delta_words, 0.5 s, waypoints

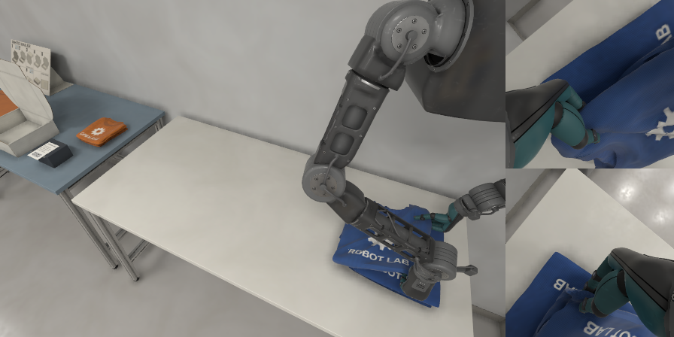R 501 846 398, 32 69 65, -30 72 -63, 4, tips 14 30 126, 22 49 125, 5 49 126, -13 49 122. L 606 847 612, -80 45 39, -40 -89 21, 3, tips 15 -31 125, 21 -50 126, 2 -49 126, -13 -47 122. Base. Camera 1745, 0 69 73, 100 0 0

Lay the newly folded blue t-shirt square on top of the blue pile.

R right 29 down 17 near 14 tipnear 1 tipleft 1 close 4t506545478i497478489m501487493r501498499 L right 33 down 18 near 16 tipnear 4 tipright 8 close 3t505457479i497524487m504513492r500500500
